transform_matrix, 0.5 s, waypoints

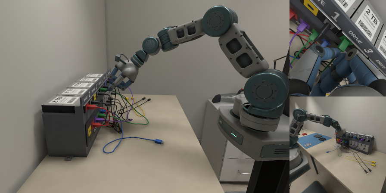R 658 -143 195, 69 -3 -73, -7 -100 -3, 0, tips 0 -5 155, -23 0 95, 0 11 157, 16 0 125. Base. Camera 574 665 434, -9 -94 -33, -100 8 3
matrix: 0.722 -0.074 0.688 0.658 -0.072 -0.997 -0.031 -0.143 0.688 -0.027 -0.725 0.195; gripper: 0.000; thumb: 0.000 -0.005 0.155; index: -0.023 0.000 0.095; middle: 0.000 0.011 0.157; ring: 0.016 0.000 0.125
base: 0.000 0.000 0.000

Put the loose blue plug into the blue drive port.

matrix: 0.722 -0.074 0.688 0.658 -0.072 -0.997 -0.032 -0.143 0.688 -0.027 -0.725 0.195; gripper: 0.006; thumb: 0.000 -0.012 0.157; index: -0.024 0.000 0.096; middle: 0.000 0.013 0.157; ring: 0.018 0.000 0.122
